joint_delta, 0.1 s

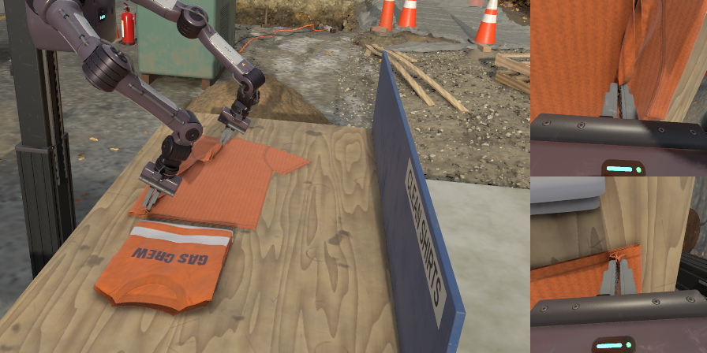R joints 59 39 -106 74 -70 1 37, 330 -255 36, -42 0 -91, -91 1 42, 4. L joints 66 11 -125 28 -72 31 22, 460 259 47, -43 0 -90, -90 0 43, 3. Torso joints 931. Base. Camera 808 -1734 867, -8 90 -43, 99 12 5

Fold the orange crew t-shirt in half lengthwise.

R496491498484502503494496 L460429379383540626510497 B500500500
